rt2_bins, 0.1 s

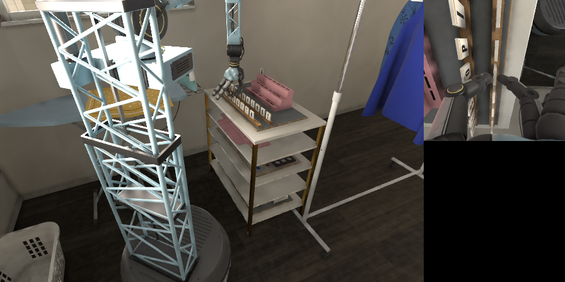R 729 -66 75, 0 0 -100, -73 69 0, 10, tips 0 -18 176, 30 124 157, 0 16 178, -30 124 157. Base. Camera -605 -570 709, 73 37 -57, 43 -90 -4

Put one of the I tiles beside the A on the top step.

0 128 128 127 128 128 128 251 128 130 128 128 128 128 128 126 128 128 128 128 128 128 128
